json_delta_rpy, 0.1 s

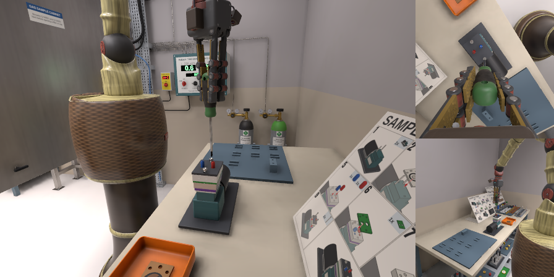R 415 -420 305, 0 1 -100, -69 72 1, 30. Camera 426 -908 336, -4 96 -28, 100 3 -3

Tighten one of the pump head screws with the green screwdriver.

{"arm": {"rotation": {"roll": 0.1, "pitch": -0.1, "yaw": 12.5}, "grip": 0.00}}
